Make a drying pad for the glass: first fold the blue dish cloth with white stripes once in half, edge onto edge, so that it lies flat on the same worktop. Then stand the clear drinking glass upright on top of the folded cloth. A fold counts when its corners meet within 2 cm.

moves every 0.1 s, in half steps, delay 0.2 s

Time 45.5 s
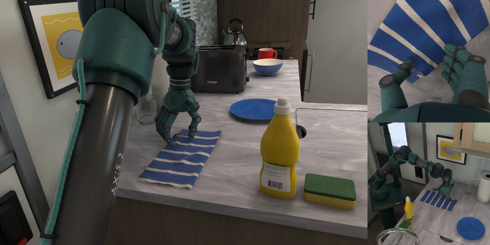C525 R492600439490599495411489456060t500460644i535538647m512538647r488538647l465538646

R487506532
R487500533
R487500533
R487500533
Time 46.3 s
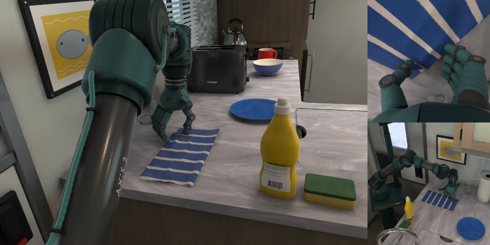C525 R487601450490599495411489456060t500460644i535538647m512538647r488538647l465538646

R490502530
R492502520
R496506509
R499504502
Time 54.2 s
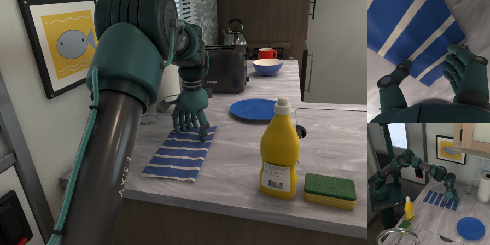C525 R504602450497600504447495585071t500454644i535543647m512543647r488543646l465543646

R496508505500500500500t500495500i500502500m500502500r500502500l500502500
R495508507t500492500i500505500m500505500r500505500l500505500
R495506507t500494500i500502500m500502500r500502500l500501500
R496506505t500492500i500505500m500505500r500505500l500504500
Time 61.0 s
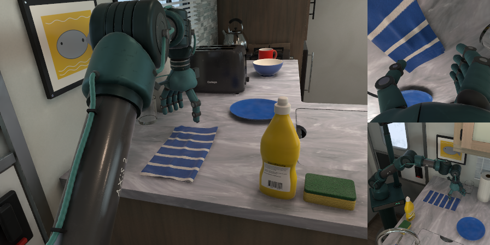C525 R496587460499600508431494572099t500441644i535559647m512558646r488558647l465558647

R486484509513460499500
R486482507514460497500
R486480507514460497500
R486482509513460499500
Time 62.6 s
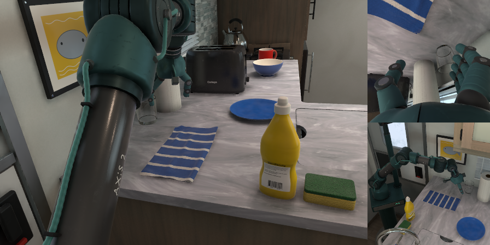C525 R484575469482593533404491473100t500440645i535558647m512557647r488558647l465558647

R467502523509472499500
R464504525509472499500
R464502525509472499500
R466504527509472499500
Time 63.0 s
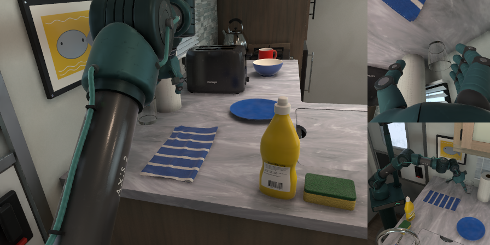C525 R476575474476591535412495453100t500440645i535558647m512557647r488558647l465558647

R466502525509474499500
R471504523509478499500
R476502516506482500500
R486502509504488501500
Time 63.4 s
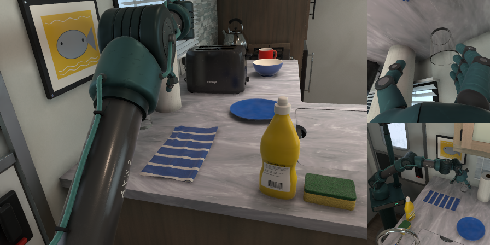C525 R470575479471589535422499438100t500440645i535558647m512557647r488558647l465558647

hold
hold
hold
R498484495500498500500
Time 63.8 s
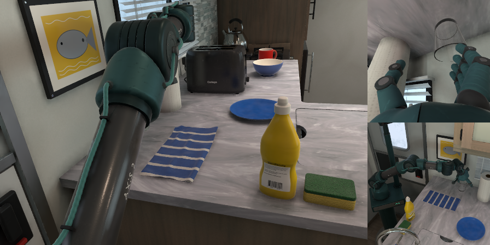C525 R468575480469588535425500434100t500440645i535558647m512557647r488558647l465558647

R494470487500494500500
R493474474500486500500
R493494463500480500500
R492504454500474500500
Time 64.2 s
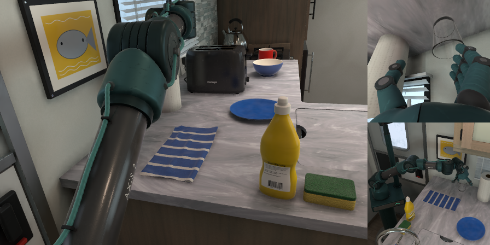C525 R467571478467588534428500431100t500440645i535558647m512557647r488558647l465558647

R491508453500472500500
R490520461500476500500
R482528474500480500500
R480540492
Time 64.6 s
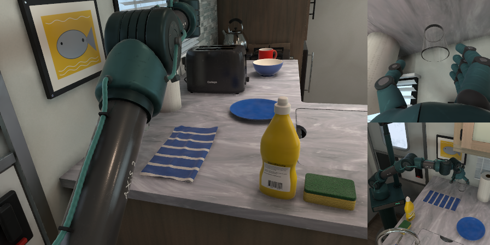C525 R466573469462588528440500420100t500440645i535558647m512557647r488558647l465558647

R478548506
R478548513
R481544514
R482538512
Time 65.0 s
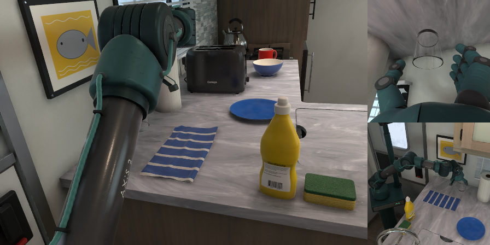C525 R461581469461588526444500417100t500440645i535558647m512557647r488558647l465558647

R483536510
R484534509
R487532510
R493520508
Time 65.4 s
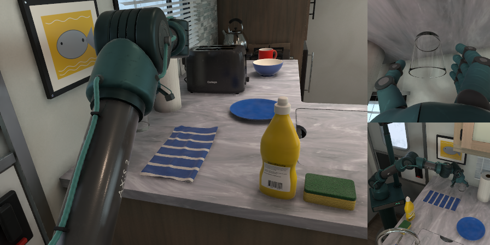C525 R458589471461588526444500417100t500440645i535558647m512557647r488558647l465558647

R497508503
hold
hold
hold
Rt500503500i500497500m500496500r500496500l500496500
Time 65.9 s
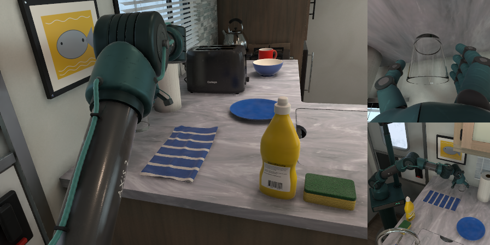C525 R457591472461588526444500417100t500440645i535558647m512557647r488558647l465558647

Rt500507500i500494500m500493500r500493500l500493500
Rt500510500i500491500m500490500r500490500l500490500
Rt500510500i500489500m500489500r500489500l500489500
Rt500508500i500488500m500488500r500489500l500489500
Rt500506500i500488500m500495500r500490500l500490500
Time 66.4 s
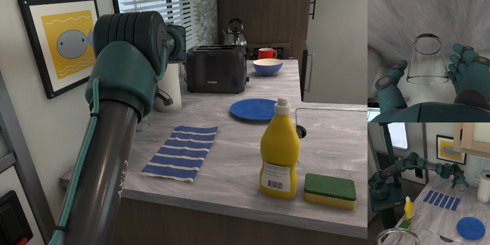C525 R457591472461588526444500417083t500447645i535550647m512548646r488548647l465548646

Rt500506500i500495500m500495500r500495500l500495500
Rt500508500i500496500m500496500r500496500l500496500
Rt500501500i500499500m500499500r500499500l500499500
Rt500507500i500496500m500497500r500495500l500496500
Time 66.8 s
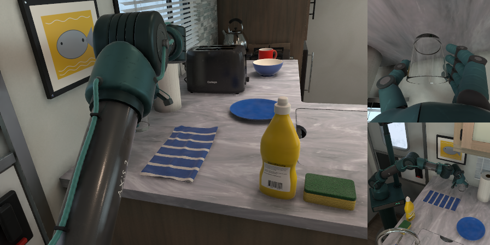C525 R457591472461588526444500417071t500452645i535540647m512541646r488542647l465540646

Rt500517498i500493499m500493499r500491499l500493499
Rt500525497i500490499m500490499r500488499l500490499
Rm500490499r500488499
Rt500526496i500491499m500485499r500482498l500490499
R501490498t500523496i500494499l500491499
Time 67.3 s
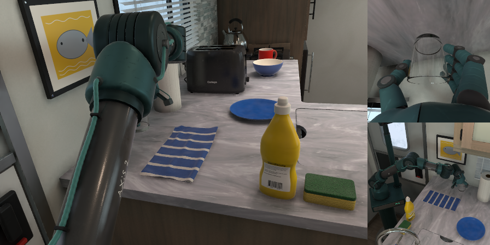C525 R457591472461588526444500417068t500455645i535531646m512540646r488542647l465534646

R505472493t500521497i500497500m500486499r500483498l500492499
R512456485500502500500t500518497i500501500r500484498l500494499
R522452477t500516498m500488498r500485498
R537462461500506500500t500515498i500502500l500495499
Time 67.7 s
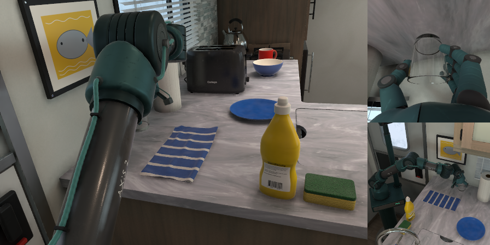C525 R458587471461588526444500417068t500455645i535527646m512540647r488541647l465534646

R555478442500508500500t500515499i500501500m500490499r500487499l500496500
R566490427500510500500t500515499
R572498421498512499500
R572498421498512499500
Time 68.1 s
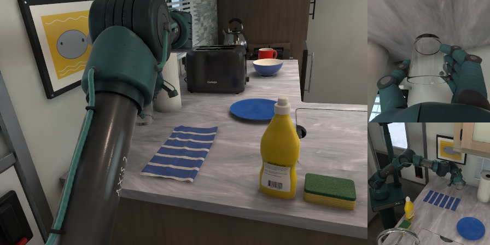C525 R465582463462588528441500419068t500454644i535529646m512539647r488541647l465533646

R572498421498512499500
R572498421500514500500
R570498420500514500500
R568500426500514500500
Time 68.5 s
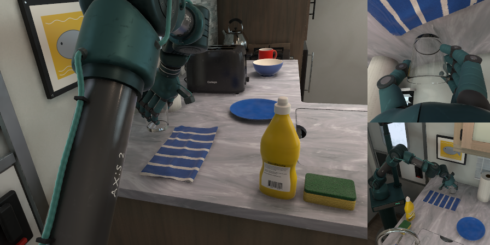C525 R481582446465588531433500425068t500454644i535529646m512539647r488541647l465533647

R562504432498512499500
R546510449498510499500
R530520467
R515522484
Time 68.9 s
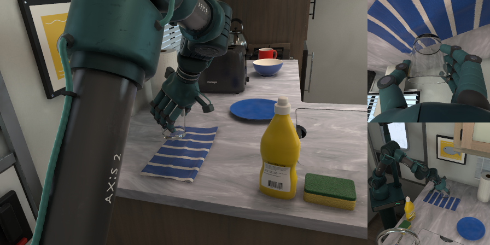C525 R492583434467588534428500431068t500454644i535529646m512539647r488541647l465533647

R505512493500502500500
R501504498
hold
hold
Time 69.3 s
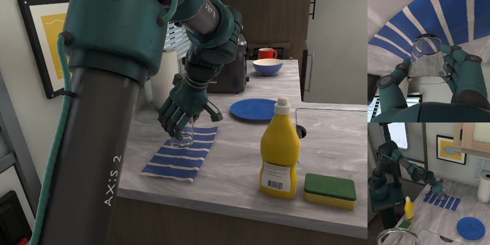C525 R495586431468588535426500433068t500454644i535529646m512539647r488541647l465533647

R500506500
R500516500
R500518500
R500514500
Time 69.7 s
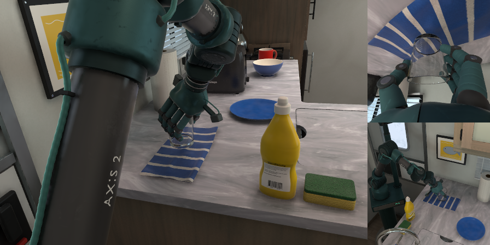C525 R495587431468588534426500433068t500454644i535529646m512539647r488541647l465533647

R500510500
R500508500
R500504500
hold
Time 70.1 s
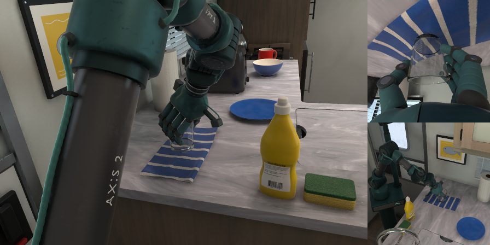C525 R495590431468588535426500433068t500454644i535529646m512539647r488541647l465533647

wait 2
R500500500t500508500m500495500r500494500l500498500
Rt500501500m500499500r500499500l500499500
Rt500499500i500501500m500501500r500501500l500501500
hold
Rt500499500i500502500m500501500r500501500l500502500
Rt500499500i500502500m500501500r500501500
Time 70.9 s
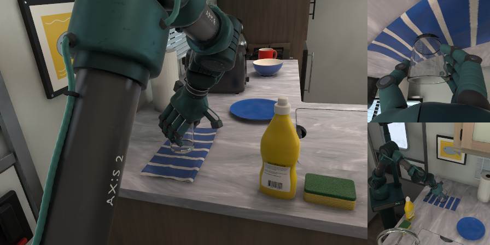C525 R495591431468588535426500433072t500452644i535530646m512541647r488543647l465535647

Rt500495500i500506500m500506500r500505500l500505500
Rt500491500i500513501m500509500r500508500l500512500
Rt500489500i500519501m500511500r500510500l500517500
Rt500487500i500521501m500511500r500511500l500517500
Rt500489500i500516500m500509500r500509500l500513500
Rt500494500r500505500
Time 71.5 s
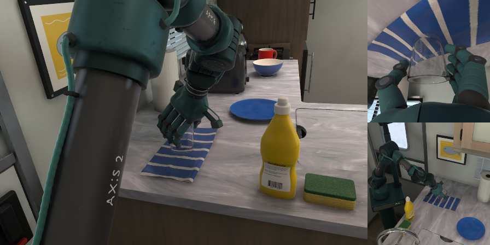C525 R495591431468588535426500433092t500443645i535548647m512552647r488553647l465551647

Rt500498499r500502499
Rt500501500i500502500
Rt500502500
Rt500501500
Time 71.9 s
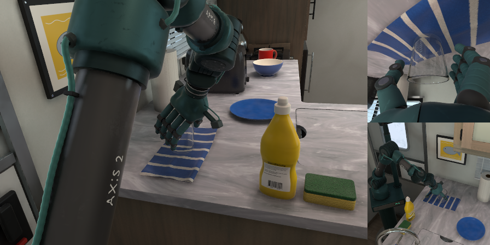C525 R495591431468588535426500433100t500439645i535558647m512558647r488558646l465558647

R500490500
R500472500
R500452500
R500442500
R505432498
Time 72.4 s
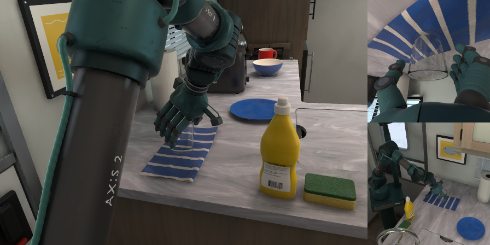C525 R495586431468588535426500433100t500440645i535558647m512558647r488558646l465558647

R512424496
R520416493
R525414491
R523422490
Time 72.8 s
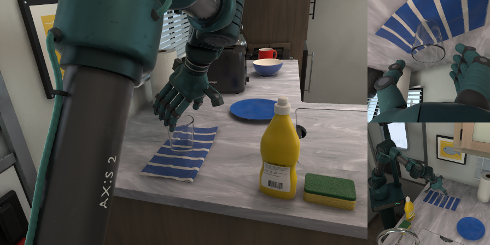C525 R498570430468588535426500433100t500440645i535558647m512558647r488558646l465558647

R518440492
R510462496
R504482500
R502496501
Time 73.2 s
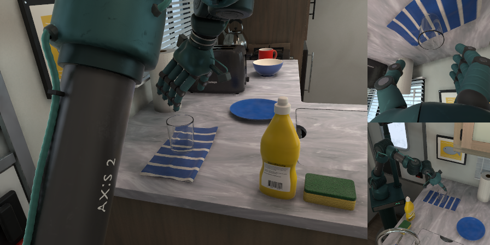C525 R501559428468588535426500433100t500440645i535558647m512558647r488558646l465558647

hold
hold
hold
hold
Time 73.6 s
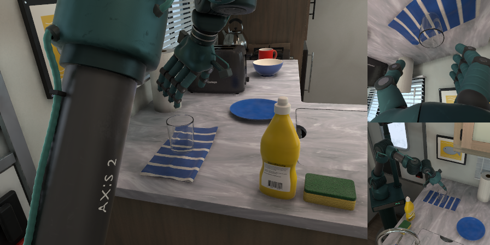C525 R501559428468588535426500433100t500440645i535558647m512558647r488558646l465558647

hold
hold
hold
hold
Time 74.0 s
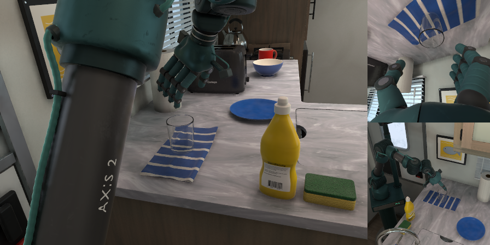C525 R501559429468588535426500433100t500440645i535558647m512558647r488558646l465558647

hold
hold
hold
hold
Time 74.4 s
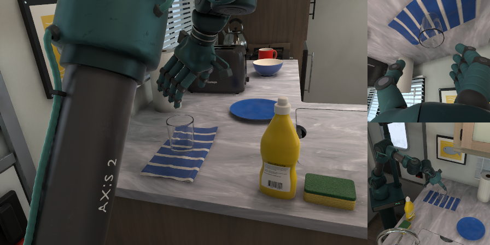C525 R501559429468588535426500433100t500440645i535558647m512558647r488558646l465558647

done
